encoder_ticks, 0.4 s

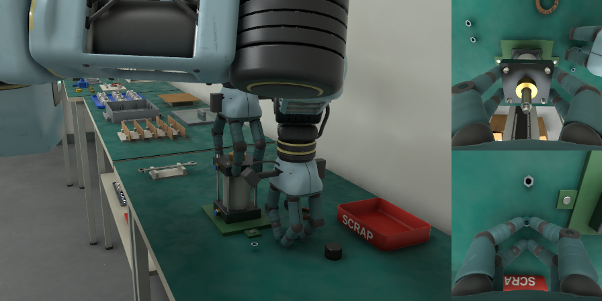R joints 92 39 -111 102 87 -70 -29, 457 -148 16, 0 0 -100, -4 100 0, 4, tips 19 -10 130, 19 10 131, -19 6 128, -19 -6 129. L joints 108 9 -110 96 -73 72 -10, 409 -28 112, -1 0 -100, 0 -100 0, 62, tips 18 39 131, 19 -39 131, -19 -39 131, -19 39 131. Torso joints 658. Base. Camera 120 -714 359, 35 89 -29, 93 -36 -1
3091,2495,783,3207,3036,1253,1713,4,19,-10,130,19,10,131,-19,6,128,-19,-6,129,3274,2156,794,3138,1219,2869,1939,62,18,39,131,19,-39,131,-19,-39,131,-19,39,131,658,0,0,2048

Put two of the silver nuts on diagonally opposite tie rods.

3091,2494,783,3207,3036,1253,1712,0,19,0,125,19,-7,122,-19,-6,123,-19,6,123,3273,2156,794,3137,1220,2870,1938,69,18,44,131,19,-44,131,-19,-44,131,-19,43,131,658,0,0,2048
